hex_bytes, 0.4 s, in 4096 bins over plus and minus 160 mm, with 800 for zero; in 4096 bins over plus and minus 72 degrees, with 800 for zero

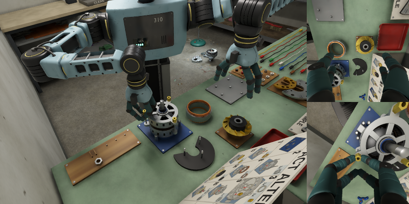R -82 491 508, 0 100 0, 96 0 -28, 8, tips 19 -11 130, 19 13 130, -19 6 128, -19 -5 128. L 233 391 524, 0 100 0, 59 0 -81, 110, tips 19 63 131, 19 -63 131, -19 -63 131, -19 63 132. Base. Camera 611, -6 65 76, 100 9 0

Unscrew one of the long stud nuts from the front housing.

81C7AF7FA7FC801A4AC4080074A8238008DD8348008F384280070D843800800800800800800046800800800800800800800800800800800800800800800
